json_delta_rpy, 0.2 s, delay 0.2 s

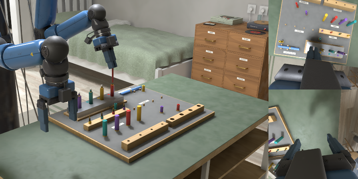R 611 -187 975, 0 0 -100, 0 -100 0, 94. L 388 252 1007, 42 -1 -91, -1 -100 0, 6. Base. Camera 1453 -784 1474, -63 69 -36, 73 68 3

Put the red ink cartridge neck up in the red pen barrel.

{"left": {"position": {"x": -0.3, "y": 0.2, "z": -6.7}, "grip": 0.00}}
